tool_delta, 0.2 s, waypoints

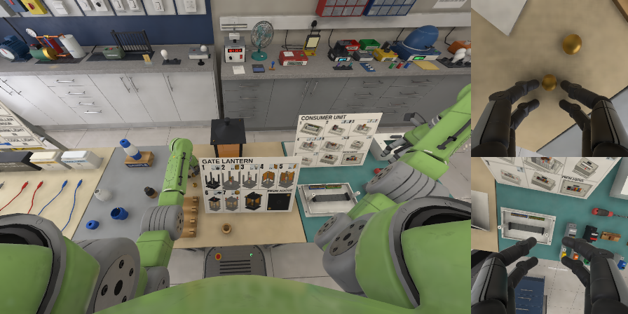R 589 481 323, -1 100 0, 97 0 23, 39, tips 18 -27 147, 18 28 146, -18 28 146, -18 -28 146. L -247 775 420, -7 99 8, -78 0 -63, 33, tips 18 24 146, 18 -24 147, -18 -25 146, -18 25 147. Base. Head -2 56. Camera 794, 0 83 56, 100 0 0

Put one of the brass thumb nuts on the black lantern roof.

R500500500500500500501m500500500r500501500 L502499500500500500486t500489500i500506500m500511500r500489500 B500500500
